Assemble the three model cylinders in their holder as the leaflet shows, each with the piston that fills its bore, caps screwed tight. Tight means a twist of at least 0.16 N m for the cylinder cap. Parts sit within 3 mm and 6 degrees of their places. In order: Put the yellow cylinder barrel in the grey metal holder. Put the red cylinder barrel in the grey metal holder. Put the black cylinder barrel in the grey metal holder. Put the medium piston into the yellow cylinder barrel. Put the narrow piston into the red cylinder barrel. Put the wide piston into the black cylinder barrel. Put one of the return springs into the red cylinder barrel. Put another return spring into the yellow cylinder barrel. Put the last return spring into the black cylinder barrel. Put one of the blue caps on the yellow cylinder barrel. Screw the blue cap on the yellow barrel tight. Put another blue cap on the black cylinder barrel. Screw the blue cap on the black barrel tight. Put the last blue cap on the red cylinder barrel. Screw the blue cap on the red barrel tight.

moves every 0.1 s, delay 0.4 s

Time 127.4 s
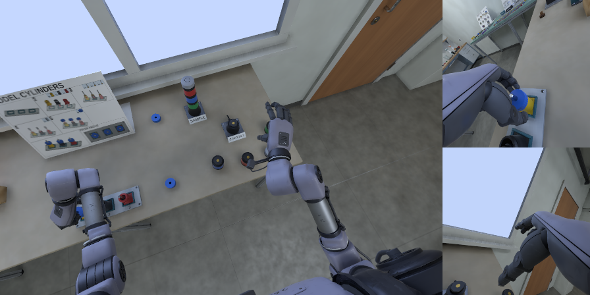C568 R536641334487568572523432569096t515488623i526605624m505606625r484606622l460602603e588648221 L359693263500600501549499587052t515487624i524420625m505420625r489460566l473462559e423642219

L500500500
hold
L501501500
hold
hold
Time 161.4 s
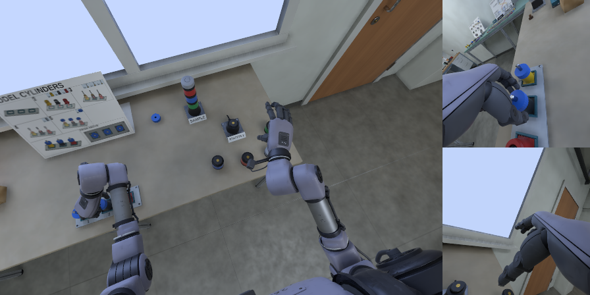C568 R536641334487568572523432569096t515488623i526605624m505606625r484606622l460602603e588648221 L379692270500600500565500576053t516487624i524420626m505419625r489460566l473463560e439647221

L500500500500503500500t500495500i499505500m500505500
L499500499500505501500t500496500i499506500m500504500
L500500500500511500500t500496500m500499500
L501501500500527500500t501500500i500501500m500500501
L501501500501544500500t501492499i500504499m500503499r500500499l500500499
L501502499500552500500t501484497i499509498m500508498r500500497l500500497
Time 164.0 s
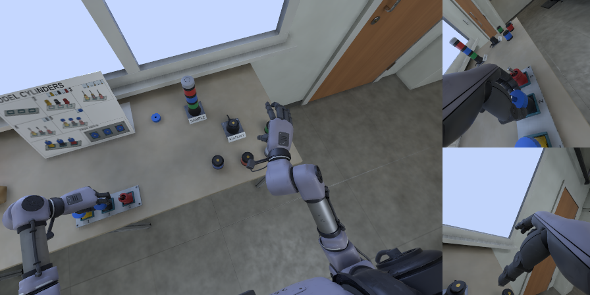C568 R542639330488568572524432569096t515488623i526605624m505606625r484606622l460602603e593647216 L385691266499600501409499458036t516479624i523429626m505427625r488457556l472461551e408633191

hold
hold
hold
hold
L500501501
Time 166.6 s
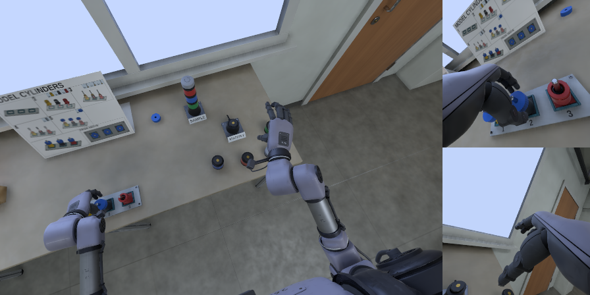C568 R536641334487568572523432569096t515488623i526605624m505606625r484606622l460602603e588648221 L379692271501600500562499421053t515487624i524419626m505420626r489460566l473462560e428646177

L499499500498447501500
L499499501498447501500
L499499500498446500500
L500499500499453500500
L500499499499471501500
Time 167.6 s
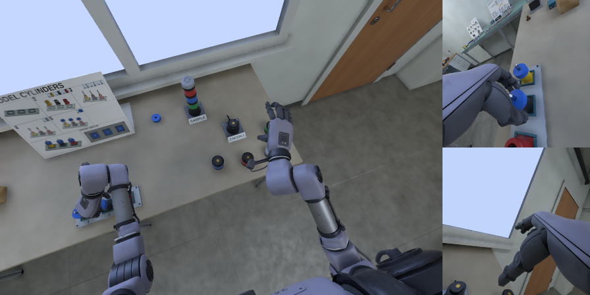C568 R536641334487568572523432569096t515488623i526605624m505606625r484606622l460602603e588648221 L379692271499600501565499576053t515487624i524419626m505420626r489460566l473462560e440647220

L500501499500502500500t500495500i500505500m500505500
L500500500500503500500t500496500i500505500m500504500
L500500501500506500500t500496500i500504500m500499500
L500500501500512500500i500505500
L500501500500527500500t500496500i500499500
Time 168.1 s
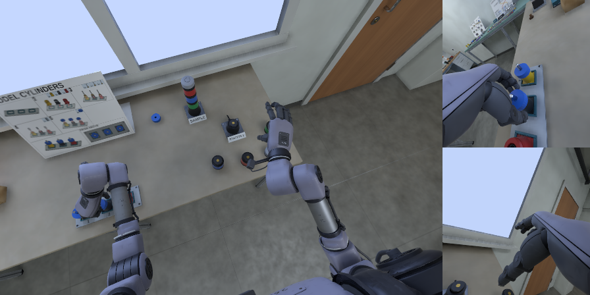C568 R536641334487568572523432569096t515488623i526605624m505606625r484606622l460602603e588648221 L379692270500600500565500576048t515485624i523421625m505422625r489460566l473462560e439647221

L501501500500543500500t499500500i500499500m500501500
L501501499500553500500t500492498i500503499m500505499r500500499l500500499
L501501499501553500500t501485497i499508499m500509498r500500497l500500497
L500501500501555500500t502480495i499511498m500510497
L500501499501554500500m500509498r500500497
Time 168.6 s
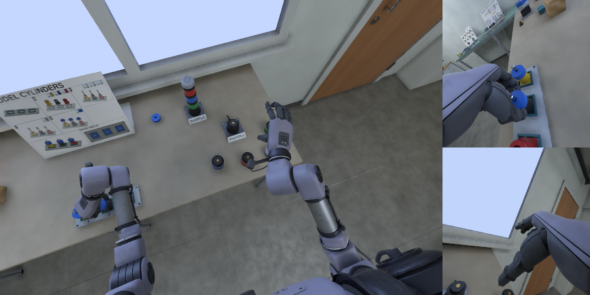C568 R536641334487568572523432569096t515488623i526605624m505606625r484606622l460602603e588648221 L379692271500600500579500561041t515480624i523426625m505423625r489460566l473462560e441649216

L500500499501554500500t501479495i499509498m500510498r500500497l500500498
L499500500501554500500m500509498l500500498
L499500500501554500500r500500497l500500498
L499500500501555500500r500500497l500500498
L498501500501553499500
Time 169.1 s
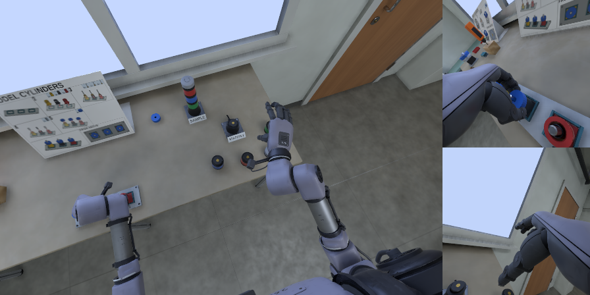C568 R536641334487568572523432569096t515488623i526605624m505606625r484606622l460602603e588648221 L379693271501600499596499472037t515479624i523428625m505426624r489460563l473462557e441652192

L498501500501553499500r500499497l500499498
L498501500501554499500
L498501501501554499500
L498500501501555499500r500499499l500499498
L498500502501555499500
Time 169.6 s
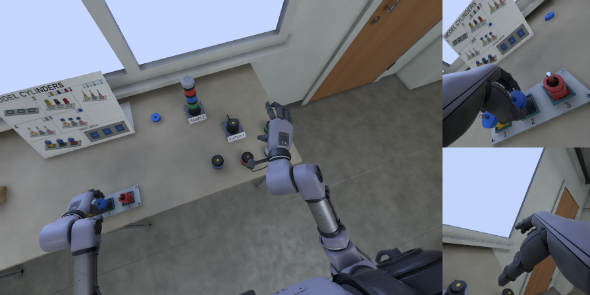C569 R539636328487568572523432569096t515488623i526605624m505606625r484606622l460602603e591644215 L382689264500600499532499405037t516479624i523428625m505426625r489460559l473462554e423638167

L499501502500553499500
L499501502500554499500
L500501502500554499500
L500502502500551498500
L501501502499534498500
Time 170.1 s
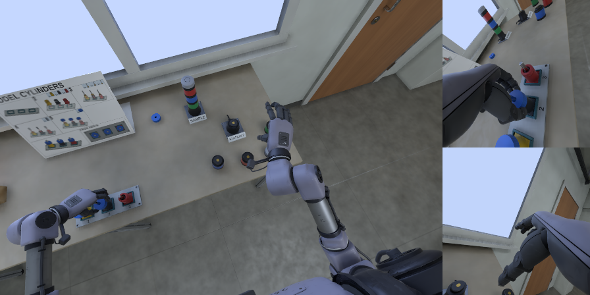C568 R542639330488568572524432569096t515488623i526605624m505606625r484606622l460602603e593647216 L385692267499600499439499420037t516479624i523428625m505426625r488458556l472461551e408632180

hold
L501501499500497500500
Lt499479495r500499500l500499500
hold
L501500502500500500500
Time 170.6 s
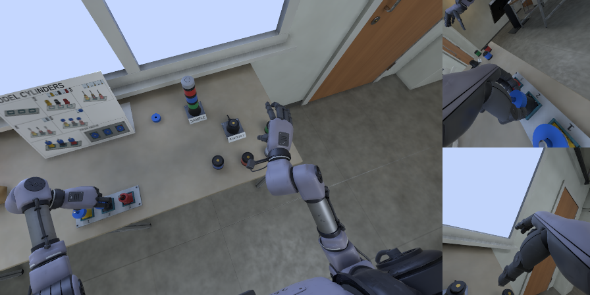C568 R536641334487568572523432569096t515488623i526605624m505606625r484606622l460602603e588648221 L378693270500600501400500492037t516479624i523428625m505426625r488458556l472461551e405634211

hold
hold
L501502501499502500500t501477494i499510499m500511497
L502503502499504500500t502476493
L503503502499505500500t502475493i499511498m500512497
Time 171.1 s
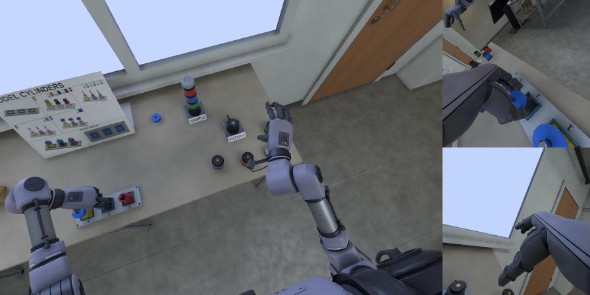C568 R537639330488568572524432569096t515488623i526605624m505606625r484606622l460602603e588646216 L379691266500600501400500490037t514478624i523428625m505426625r488457556l472460551e405632206

L502503502500505500500
L502503502500505500500
L502503502500504500500
L502503502500503500500
hold
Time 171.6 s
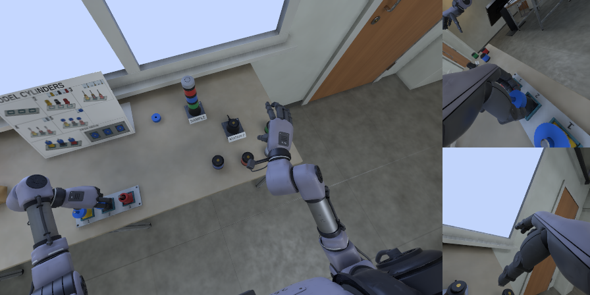C568 R536641334487568572523432569096t515488623i526605624m505606625r484606622l460602603e588648221 L379693270500600500400500494036t515478624i523428625m505426625r488457556l472460551e406634212

hold
L502502502500499500500t500481496i500508499m500509498
L502501502500498500500t500494499i500503500m500503500
L502500502501495500500t500501500i500499500m500499500
L502500502501489500500
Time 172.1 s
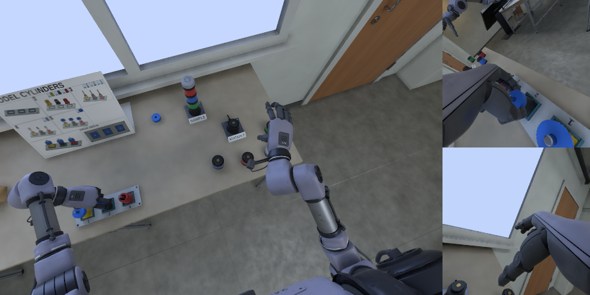C568 R542639330488568572524432569096t515488623i526605624m505606625r484606622l460602603e593647216 L384691267500600500400500501036t515478624i523428625m505426625r488457556l472460551e411632211

L502501501500472500500i500499500m500499500
L501500500500456500500t500499500i500499500m500498500
L501500499500447499500t500501500i500497500m500497500
L501500499501445499500t500506500i501494500m500494500r500501503l500501502
L501500500501444500500t500506500m500496500r500501505l501502505
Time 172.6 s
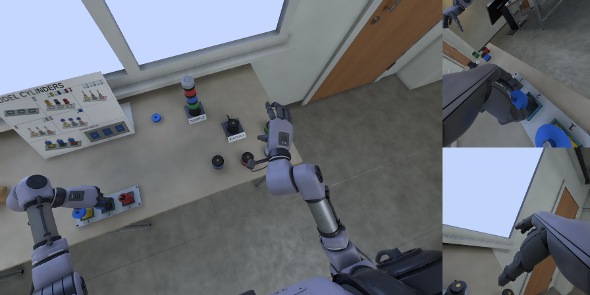C568 R537639330488568572524432569096t515488623i526605624m505606625r484606622l460602603e588646216 L380691267500600500401500489041t516481624i523426625m505425625r488457556l472460551e406632208

L501500500501444500500t500506500m500498500r500501505l501503506
L501500501502445500500t500502500i500499500r500501505l500502506
L501500501502446500500t500499500r500501504
L501500500501445501500r500502504
L500500501500446501500l500500501
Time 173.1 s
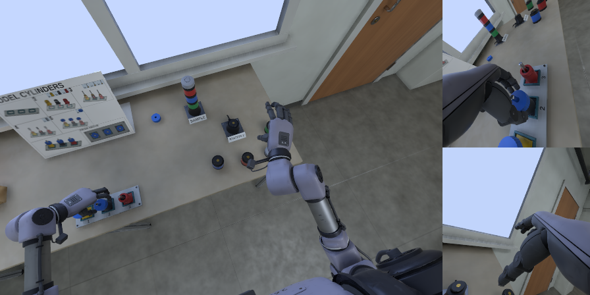C568 R536641334487568572523432569096t515488623i526605624m505606625r484606622l460602603e588648221 L379693270500600498451498413052t515487624i523420625m505420625r488458560l473461554e403634184

L500500501500445501500
L500499501500444501500r500500501
L500500500500444501500
L499500501499445502500
L499500501499445501500
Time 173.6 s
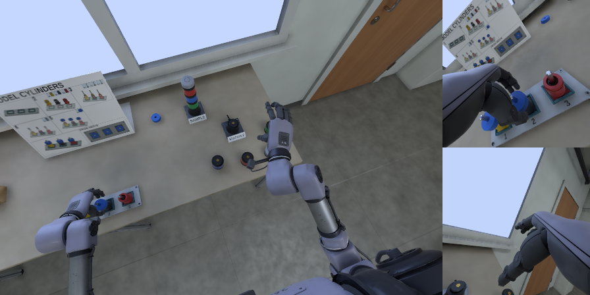C568 R542639330488568572524432569096t515488623i526605624m505606625r484606622l460602603e593647216 L385691267501600500544499410052t515487624i524420625m505420625r489460565l473463559e425641170

L500500501499445501500
L499500500498444501500
L499500500498445501500
L499499500499445500500
L500499500499449500500
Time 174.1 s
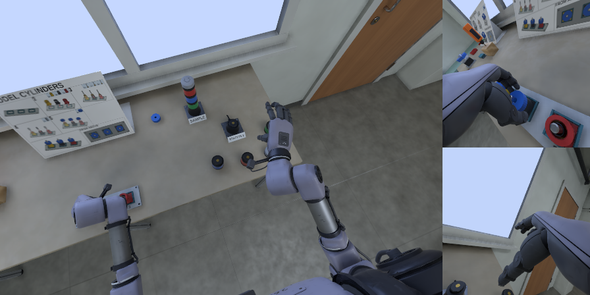C568 R536641334487568572523432569096t515488623i526605624m505606625r484606622l460602603e588648221 L379693271501600501599499487052t515487624i524420625m505420625r489460566l473463559e442652192

L500498500498467500500
L500499500498487500500
hold
L500500499
hold
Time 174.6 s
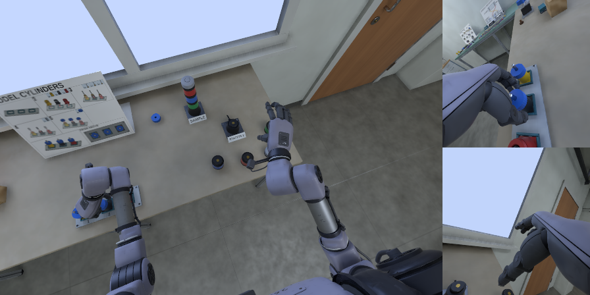C568 R536641334487568572523432569096t515488623i526605624m505606625r484606622l460602603e588648221 L379693271500600501569499572052t515487624i524420625m505420625r489460566l473463559e441649218

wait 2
L500500499t500498500i500502500m500502500
L500500499500501500500t500495500i500505500m500505500
L500500499500502500500
L500500499500503500500t500495500i500505500m500505500
L500500500500506500500t500496500i500505500m500499500
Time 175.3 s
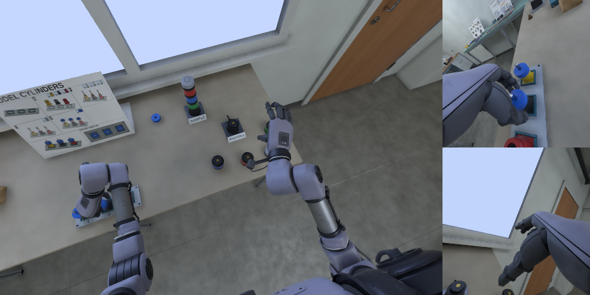C568 R536641334487568572523432569096t515488623i526605624m505606625r484606622l460602603e588648221 L379693271500600500565500576052t515487624i524420625m505420625r489460566l473463559e439647221

L500500500500512500500t500496500i500505500m500499500
L500501500500527500500t499500500i500501500
L501501500500543500500t500493499i500503499m500505499r500500499
L501502499500551500500t501485497i499507499m500509498r500500497l500500498
L501501499501554500500t501479495i499511498m500512497
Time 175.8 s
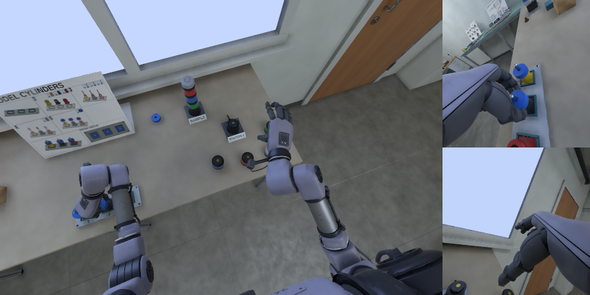C568 R536641334487568572523432569096t515488623i526605624m505606625r484606622l460602603e588648221 L379693270500600500571500571041t515481624i523426625m505424625r489460566l473463559e440648219

L501501499501554500500m500510498r500500497l500500497
L500501499501554500500t501479495i499512498m500511498r500500497
L500501499501554500500l500500498
L500501499501554500500i499511498r500500497l500500498
L500501499501554500500m500509497r500500497l500500498
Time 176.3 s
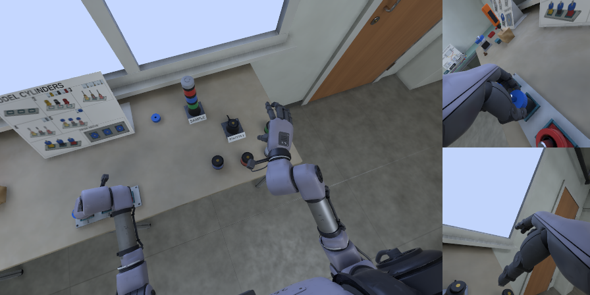C568 R536641334487568572523432569096t515488623i526605624m505606625r484606622l460602603e588648221 L379693270500600500600500499037t515479624i523427625m505426625r489460563l473463557e444652201

L499501499501554499500
L499501499501554499500r500499497l500499498
L499501500500553499500
L499501500500554499500
L498501500501553499500i499509498r500499499l500499499
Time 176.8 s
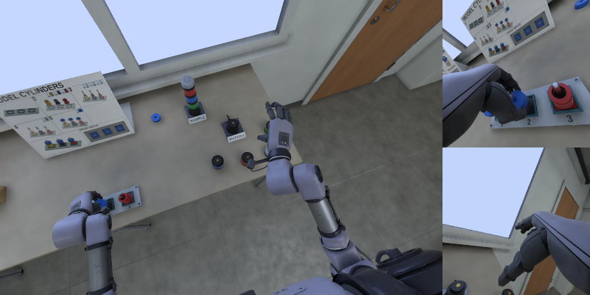C568 R542639330488568572524432569096t515488623i526605624m505606625r484606622l460602603e593647216 L385692267499600499555500417037t515480624i523429625m505427625r489460559l473463554e435646174

L498501500501553499500
L499501501500553499500
L499501501500555499500i499510498r500499499l500499499
L499501502500555499500
L499502501500554499500
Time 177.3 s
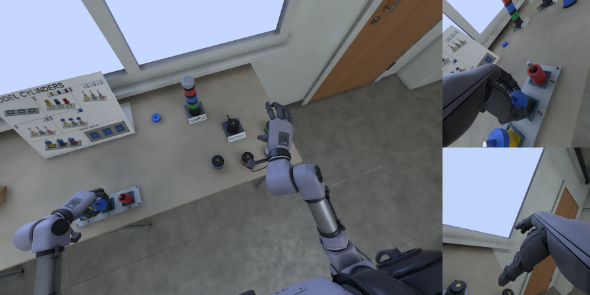C568 R542639330488568572524432569096t515488623i526605624m505606625r484606622l460602603e593647216 L385692267499600500464499407037t516480624i523429625m505427625r488459556l473461552e411633172

L500502502499551499500
L501501502499534499500
hold
L500501499500491500500t499478495
hold
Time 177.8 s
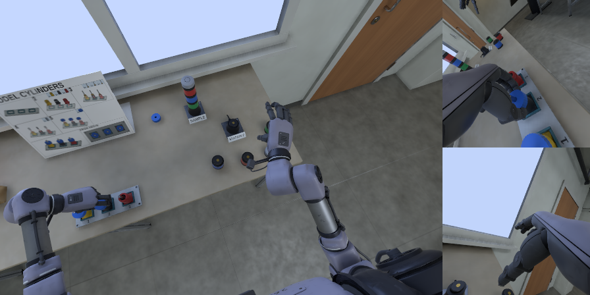C568 R542639330488568572524432569096t515488623i526605624m505606625r484606622l460602603e593647216 L384692266499600501403500475037t516479624i523428625m505427625r488457555l472460551e408633198

hold
hold
hold
hold
L501502502500502500500t503475493i499512497m500512497
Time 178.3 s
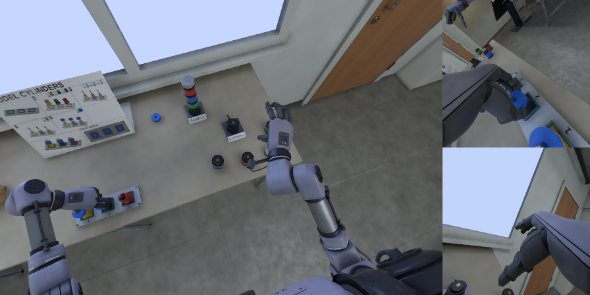C569 R539636328487568572523432569096t515488623i526605624m505606625r484606622l460602603e591644215 L382689262500600501401500485037t514479624i523428625m505426625r488457555l472460551e407630202

L502503503499505500500
L502503503499507500500
L502503502500507500500t502474493
L502503501500507500500
L502503502500506500500
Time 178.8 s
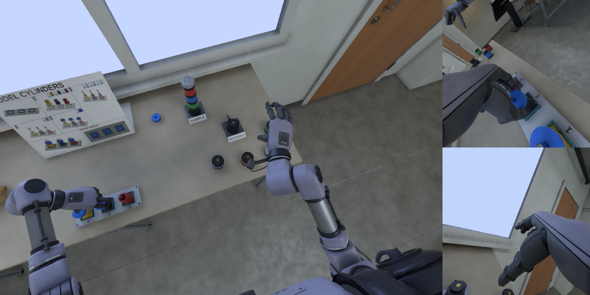C568 R542639330488568572524432569096t515488623i526605624m505606625r484606622l460602603e593647216 L384692266500600501401500488037t514479624i523428625m505426625r488457555l472460551e410633205

L502502503500504500500
hold
hold
L502502502500499500500t501481495i499510498m500509498
L502501502500498500500t500493499i500503500m500503500
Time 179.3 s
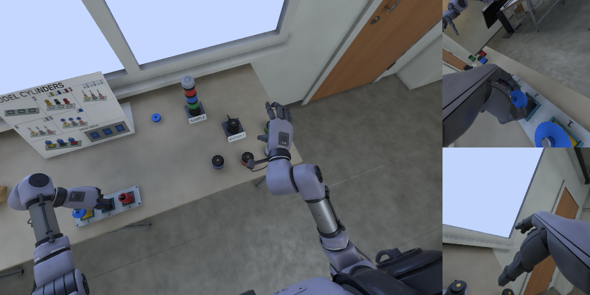C568 R542639330488568572524432569096t515488623i526605624m505606625r484606622l460602603e593647216 L384692266500600500400500499036t515479624i523428625m505427625r488457555l472460551e411632210

L502500502500495500500t500501500i500499500m500499500
L501500502500489499500
L501501502500472500500i500499500m500499500
L500500500500455500500t500499500i500499500m500499500
L501500498501447500500t500502500i500497500m500497500
L501500499501446499500t500506500i501493500m500493500r500501503l500501502
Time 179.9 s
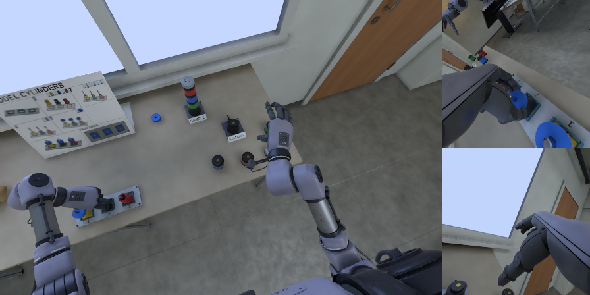C569 R539636328487568572523432569096t515488623i526605624m505606625r484606622l460602603e591644215 L382689263499600500400499496039t515480624i523427625m505426625r488457555l472460551e409630206

L502500501501446499500t500507500m500495500r500501505l500501504
L501500501501446500500t500504500i500496500r500501505l500501504
L501500500501445500500t500501500r500501506l500501505
L501500500502445500500t500499500r500501505l500501504
L501500501501446501500r500501505l500501504
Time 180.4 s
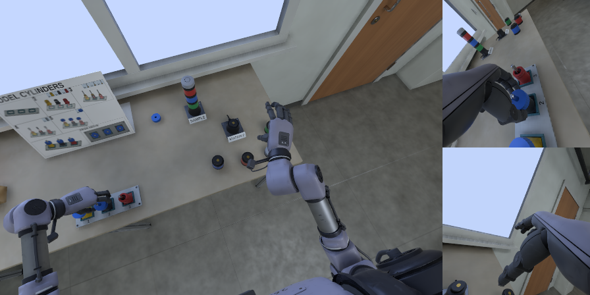C568 R537639329487568572524432569096t515488623i526605624m505606625r484606622l460602603e588646216 L380691266499600499428499430046t515484625i523423625m505423625r488458556l472460551e403632185

L501500501501445501500
L500500501500444501500
L500500501500444501500
L499500501500445501500
L500500501499445501500
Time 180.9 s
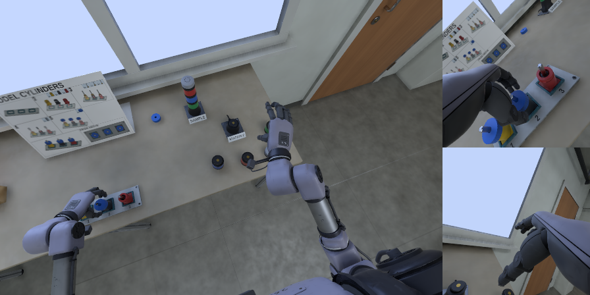C568 R536641334487568572523432569096t515488623i526605624m505606625r484606622l460602603e588648221 L379693270501600499516499401053t515487625i524419625m505420625r489460564l473462558e415639173

L500500501499445501500
L500500501499445501500
L499500500499444501500
L499500500498445501500
L499499500498444500500
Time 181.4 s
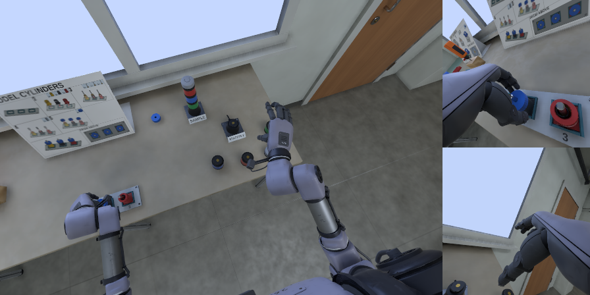C568 R536641334487568572523432569096t515488623i526605624m505606625r484606622l460602603e588648221 L379693270502600501591499459053t515487625i524419625m505420625r489460566l473462560e439651187

L500499501498449500500
L500498500498467501500
L501499500499487500500
hold
L500500499
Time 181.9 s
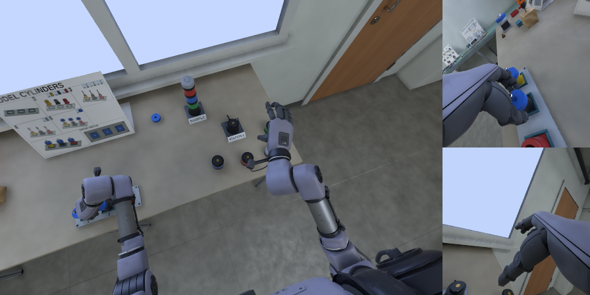C568 R536641334487568572523432569096t515488623i526605624m505606625r484606622l460602603e588648221 L379693270501600501585499552053t515487625i524419625m505420625r489460566l473462560e442650213

hold
hold
hold
hold
Lt500498500i500502500m500502500
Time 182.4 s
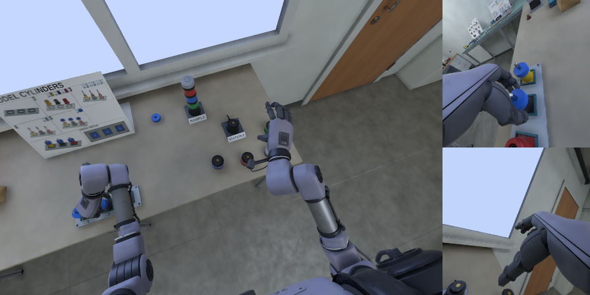C568 R542639330488568572524432569096t515488623i526605624m505606625r484606622l460602603e593647216 L385692267500600500567499574053t515487625i524419625m505420625r489460566l473462560e445646216

L500500500500501500500t500495500i500505500m500505500
hold
L500500500500502500500t500495500i500505500m500505500
L500500500500506500500t500496500i500505500m500499500
L500501500500512500500t500496500i500505500m500499500
L501501500500527500500t500496500i500502500
L501501500500543500500t500497499m500502499
L501502499500551501500t500489498i500506499m500507499r500500498l500500498
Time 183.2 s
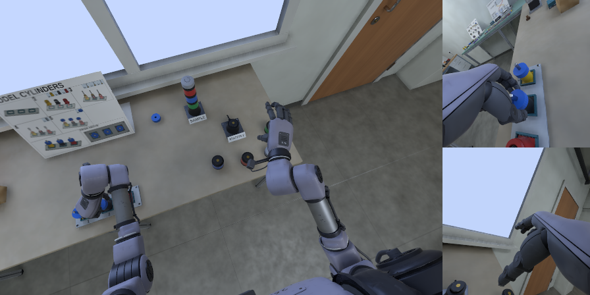C568 R536641334487568572523432569096t515488623i526605624m505606625r484606622l460602603e588648221 L379693270500600500568500573044t515482625i523424625m505424625r489460566l473462560e440648220

L500501499500554501500t501482496i499511498m500510498r500500497
L500501499501554500500t501480495i499512497m500510498l500500497
L500501499501554500500t501479494i499512497m500510497r500500497
L500501499501554500500t501478495r500500497l500500498
L500501499501554500500i499511498l500500498
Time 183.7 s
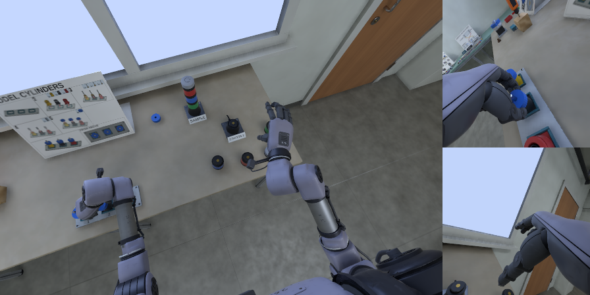C568 R536641334487568572523432569096t515488623i526605624m505606625r484606622l460602603e588648221 L379693270500600499597500526039t516479624i523426626m505424625r489460566l473462559e444651206

L500501499501553500500m500509498r500500497l500500498
L500501499501554499500
L499501500500553499500r500499497l500499498
L499501500500554499500
L499501500501553499500
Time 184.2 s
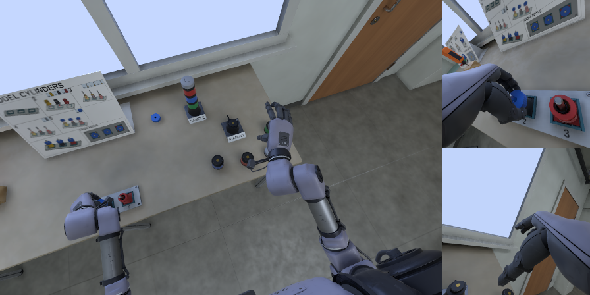C568 R542639330488568572524432569096t515488623i526605624m505606625r484606622l460602603e593647216 L385692267500600499577500436036t515479624i523429625m505427624r489460561l473462556e439648178

L498501500501553499500t501477494m500508498r500499498l500499498
L498501500501553499500
L499501501500554499500
L499501501500554499500
L499501502500555499500
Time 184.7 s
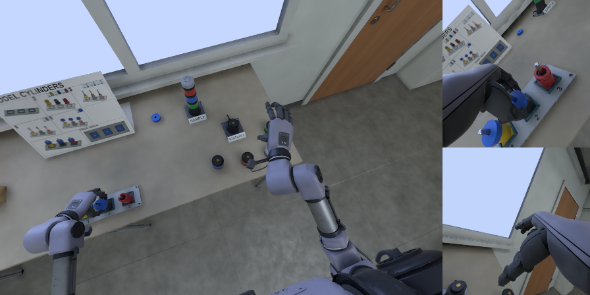C568 R542639330488568572524432569096t515488623i526605624m505606625r484606622l460602603e593647216 L385692267499600499491499400036t515480624i523429625m505427625r488459557l473462553e415635170

L499501502500554499500
L500502502499550499500
L501502502499533499500
L501500501500484500500
hold
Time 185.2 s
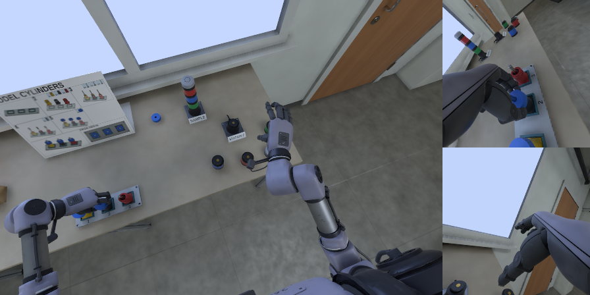C568 R542639330488568572524432569096t515488623i526605624m505606625r484606622l460602603e593647216 L385692266499600501414499450036t516479624i523428625m505427625r488458556l472461551e408633192

hold
hold
L500500502
hold
L501502500500501500500t502475493i499512497m500511496r500499500l500499499
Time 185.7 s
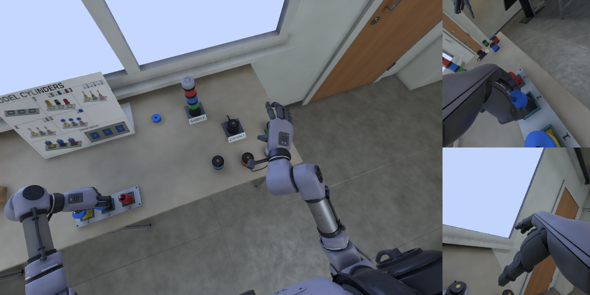C568 R536641334487568572523432569096t515488623i526605624m505606625r484606622l460602603e588648221 L379694269499600501405499470036t514478624i523428625m505426625r488458556l472461551e404635203

L501502502500504499500i499513497m500512496
L502502502499507499500t503474493
L502502503499509499500m500511497
L502502502500509500500
L502501502500509500500
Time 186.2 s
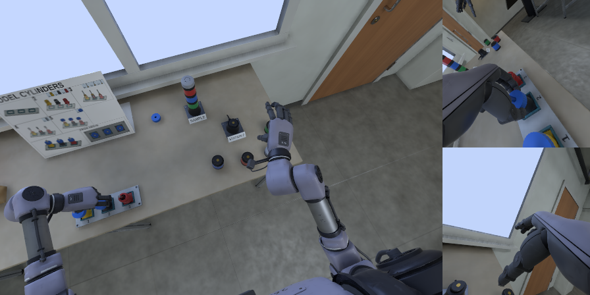C569 R539636328487568572523432569096t515488623i526605624m505606625r484606622l460602603e591644215 L382689263499600501405499470036t514479624i523428625m505426625r488458556l472461551e407630196

L502502501500507500500
hold
hold
L501502501500503499500
L501502502500505499500t500474493
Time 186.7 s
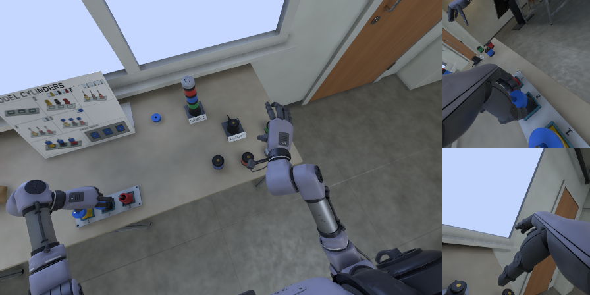C568 R536641334487568572523432569096t515488623i526605624m505606625r484606622l460602603e588648221 L379694270500600500401500484036t516479624i523429625m505427625r488457556l472460550e405634209

L501501502500506500500
L502502501500506500500
L502502501500506500500
L502502502500505500500
L502502502500504500500
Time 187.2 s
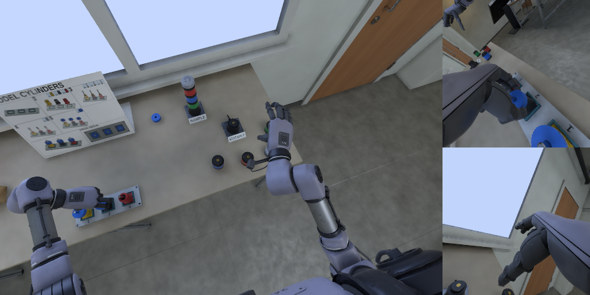C569 R539636328487568572523432569096t515488623i526605624m505606625r484606622l460602603e591644215 L382689263500600500400500490036t516479624i523429625m505427625r488457556l472460550e408630204

hold
hold
L502500502500499500500t500480495i499509498m500508498
L502500502500498500500t500493499i500503500m500503500
L501500501500495500500t500501500i500499500m500499500
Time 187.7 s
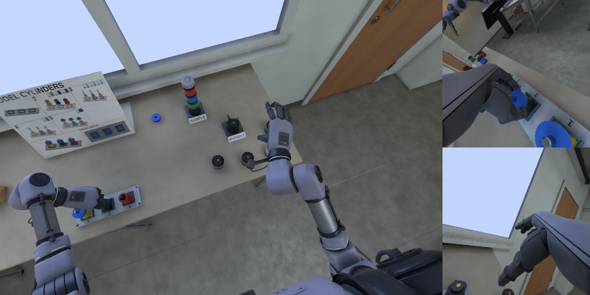C568 R542639330488568572524432569096t515488623i526605624m505606625r484606622l460602603e593647216 L384692266500600500400500500036t515479624i523429625m505427625r488457556l472460550e411632211

L501499501501489499500
L501500501501472500500i500499500
L500500500500456500500t500499500i500499500m500499500
L501500499500447500500t500502500i500497500m500497500
L501500500501445499500t501506500i501493500m500493500r500501503l500501503
